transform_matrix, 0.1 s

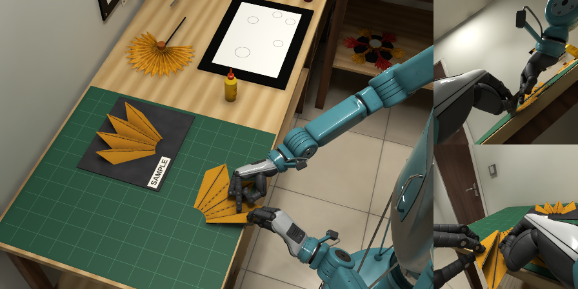R 497 82 14, 3 82 -57, 97 11 21, 0, tips 21 44 80, 18 48 124, 6 43 74. L 449 112 31, 84 -21 -49, -48 11 -87, 0, tips 14 -42 123, 23 -53 125, 5 -54 124. Base. Camera 316 756 1196, 20 -57 -80, -95 -32 -1
right matrix: -0.235 0.971 0.032 0.497 0.564 0.109 0.819 0.082 0.792 0.211 -0.574 0.014; gripper: 0.000; thumb: 0.021 0.044 0.080; index: 0.018 0.048 0.124; middle: 0.006 0.043 0.074
left matrix: -0.233 -0.482 0.845 0.449 -0.972 0.107 -0.207 0.112 0.009 -0.869 -0.494 0.031; gripper: 0.000; thumb: 0.014 -0.042 0.123; index: 0.023 -0.053 0.125; middle: 0.005 -0.054 0.124
base: 0.000 0.000 0.000

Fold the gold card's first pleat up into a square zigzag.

right matrix: -0.235 0.971 0.032 0.495 0.564 0.109 0.818 0.091 0.791 0.211 -0.574 0.009; index: 0.017 0.047 0.125
left matrix: -0.282 -0.503 0.817 0.450 -0.955 0.068 -0.288 0.122 0.089 -0.861 -0.500 0.037; thumb: 0.015 -0.048 0.121; index: 0.023 -0.050 0.124; middle: 0.005 -0.051 0.123
